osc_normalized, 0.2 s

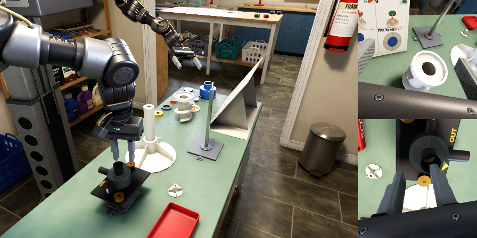R 431 -382 917, 0 0 -100, -100 -3 0, 34. L 549 246 985, 53 -74 -41, -76 -63 17, 110. Base. Camera 649 -891 1356, -11 86 -51, 99 14 2

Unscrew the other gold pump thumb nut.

[-0.009, 0.208, -0.127, -0.005, -0.008, -0.188, 0.38, 0.000, 0.000, 0.000, 0.000, 0.000, 0.000, -1.00, 0.000, 0.000, 0.000]
